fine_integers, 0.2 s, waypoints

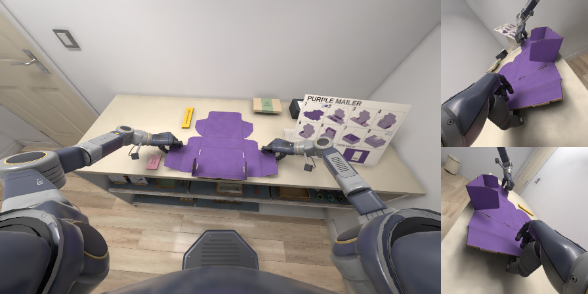R 505 -237 27, 14 35 -93, 36 86 37, 18, tips 16 24 106, 17 70 108, 6 43 74, -10 40 66, -21 39 60. L 542 227 26, 9 -36 -93, -22 90 -37, 18, tips 17 -23 107, 17 -70 107, 6 -44 74, -10 -40 66, -21 -39 60. Base. Head 0 54. Camera 108 0 653, 59 0 -81, 0 -100 0
50529,-23662,2656,5881,29623,5731,1761,1649,2386,10629,1684,6968,10813,614,4326,7398,-979,4038,6613,-2093,3905,5985,54153,22721,2617,-3626,30200,-5795,1846,1667,-2333,10675,1708,-6991,10746,612,-4366,7445,-996,-4019,6638,-2142,-3907,6003,0,0,0,3,9406

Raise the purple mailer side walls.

50617,-22076,4769,5895,29600,5765,1697,1726,2476,10615,1655,7003,10762,612,4326,7407,-983,3995,6548,-2066,3907,6003,53953,21151,4666,-3645,30179,-5841,1840,1708,-2367,10650,1696,-7042,10758,580,-4357,7473,-999,-4023,6668,-2064,-3886,5964,4,-1,0,12,9385
